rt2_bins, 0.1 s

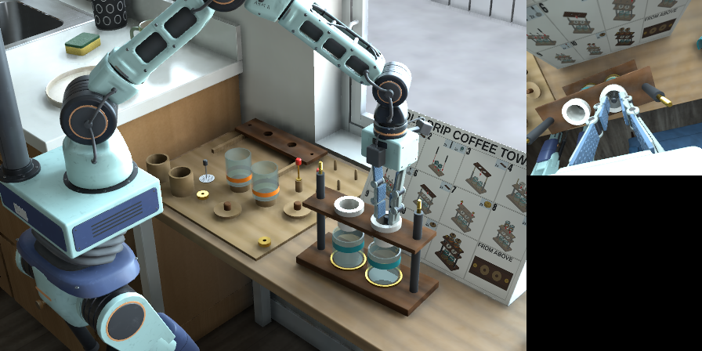R 416 -425 928, 0 0 -100, 0 -100 0, 24. Base. Camera -690 -1292 1881, 57 63 -53, 73 -69 -4

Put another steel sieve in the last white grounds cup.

0 128 128 133 128 128 128 211 128 128 128
